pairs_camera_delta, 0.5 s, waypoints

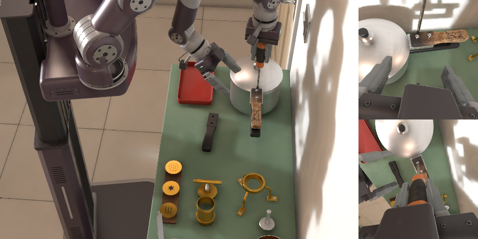R 242 -189 1774, 2 65 76, 96 20 -20, 30. L 161 -126 1887, 70 64 31, -39 71 -59, 94. Base. Camera 1534, -2 -65 -76

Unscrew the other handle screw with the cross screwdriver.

R: position x=-1 y=-2 z=+2 rotation rx=+1.3 ry=+43.4 rz=+51.0 grip=-9 | L: position x=+0 y=+0 z=+0 | base forward=+0 left=+0 turn_left=+0.0
